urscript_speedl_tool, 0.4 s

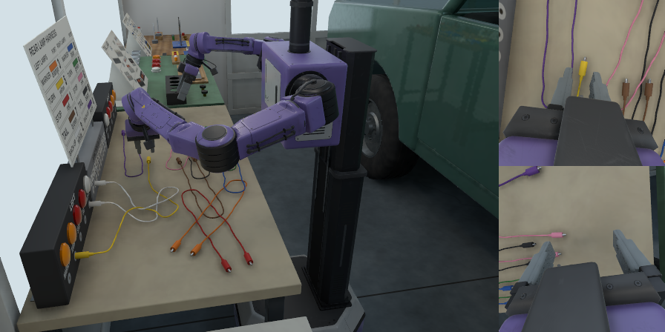R -270 507 1602, -42 91 -8, -18 0 98, 94. L -332 565 1211, -11 87 49, 97 0 22, 30. Base. Camera 626, 0 46 89, 100 0 0

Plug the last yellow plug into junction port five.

speedl(in_tool([0.000, 0.000, 0.000, 0.00, 0.00, 0.00]), a=5) # right
rq_move(0) # right
speedl(in_tool([0.010, 0.002, 0.009, -0.03, -0.01, 0.03]), a=5) # left
rq_move(174) # left
set_base([0.000, 0.000, 0.000])
